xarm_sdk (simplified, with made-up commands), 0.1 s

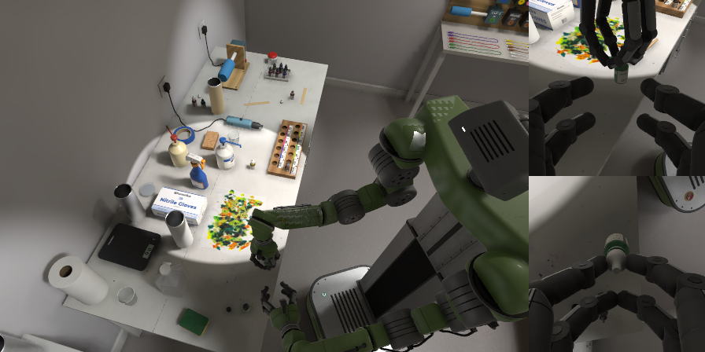R 478 -158 137, 0 19 -98, -80 58 11, 12, tips 18 -14 147, 18 14 146, -18 6 143, -18 -6 143. L 476 -37 179, 0 -88 -47, -100 0 1, 40, tips 18 28 147, 18 -28 147, -18 -28 147, -18 27 147. Base. Camera 611 261 1328, -16 -55 -82, -96 27 1
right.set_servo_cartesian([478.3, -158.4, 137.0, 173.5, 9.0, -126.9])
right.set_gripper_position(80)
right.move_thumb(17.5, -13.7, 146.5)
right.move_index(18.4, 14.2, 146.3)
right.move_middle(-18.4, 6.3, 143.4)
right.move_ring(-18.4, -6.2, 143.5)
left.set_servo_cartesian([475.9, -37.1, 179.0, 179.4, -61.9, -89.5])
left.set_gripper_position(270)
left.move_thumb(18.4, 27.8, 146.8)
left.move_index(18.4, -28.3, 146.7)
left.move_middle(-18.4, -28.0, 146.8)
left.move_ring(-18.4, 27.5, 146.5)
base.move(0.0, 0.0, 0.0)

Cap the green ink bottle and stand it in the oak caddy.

right.set_servo_cartesian([472.6, -144.5, 152.6, 177.3, 14.1, -101.1])
right.set_gripper_position(3)
right.move_thumb(17.8, -3.2, 142.5)
right.move_index(20.4, 0.2, 140.3)
right.move_middle(-18.4, 1.7, 141.1)
right.move_ring(-18.4, -2.0, 141.6)
left.set_servo_cartesian([476.2, -37.3, 179.0, 179.4, -61.8, -89.5])
left.set_gripper_position(273)
left.move_index(18.4, -28.4, 146.6)
left.move_middle(-18.4, -27.9, 146.9)
left.move_ring(-18.4, 27.2, 146.0)
base.move(0.0, 0.1, 0.0)
